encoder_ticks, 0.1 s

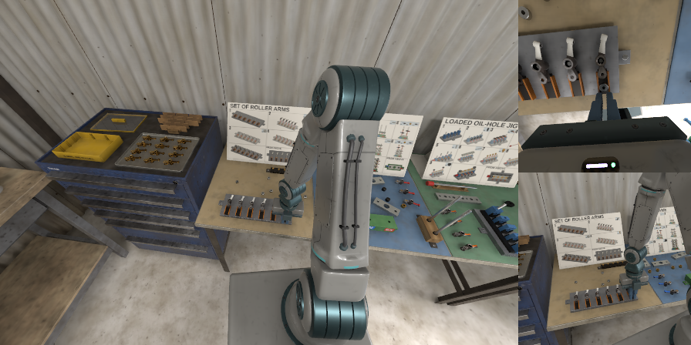R joints 7 32 9 140 -30 10 43, 379 11 35, 0 0 -100, -21 -98 0, 7. Torso joints 549. Base. Head -4 48. Camera 2 145 756, 67 -5 -74, -7 -100 0
2126,2414,2156,3640,1710,2160,2533,7,549,0,0,2048,2001,2594

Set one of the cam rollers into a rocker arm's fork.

2122,2413,2152,3641,1709,2156,2535,4,549,0,0,2048,2001,2594
